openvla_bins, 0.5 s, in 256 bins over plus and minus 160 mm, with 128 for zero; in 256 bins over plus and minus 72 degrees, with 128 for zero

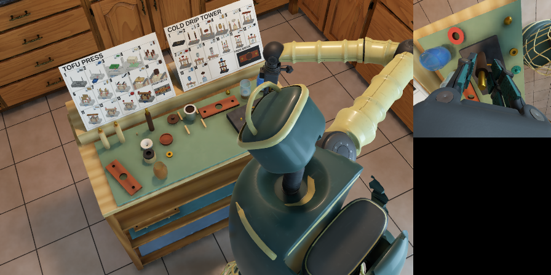R 271 -198 1881, 5 56 83, -17 82 -55, 33. Base. Camera 1627, -6 -55 -83

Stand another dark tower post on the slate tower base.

114 97 79 128 126 124 76 128 128 128
